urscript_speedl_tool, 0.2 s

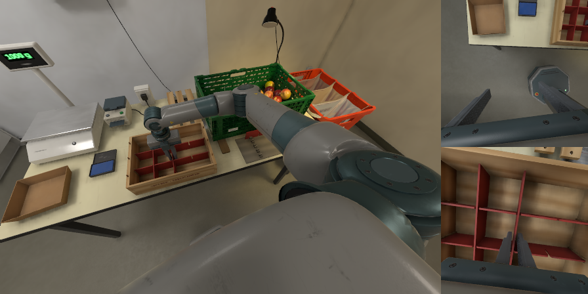R -236 630 393, 0 100 0, 96 0 29, 15. L -539 333 -28, 0 100 0, 88 0 48, 128. Base. Head -29 54. Camera 681, 0 81 59, 100 0 0

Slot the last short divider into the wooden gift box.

speedl(in_tool([0.003, -0.001, -0.124, 0.00, 0.00, 0.00]), a=5) # right
rq_move(226) # right
speedl(in_tool([0.000, 0.000, 0.000, 0.00, 0.00, 0.00]), a=5) # left
rq_move(0) # left
set_base([0.000, 0.000, 0.00])
set_head([0.00, 0.00])
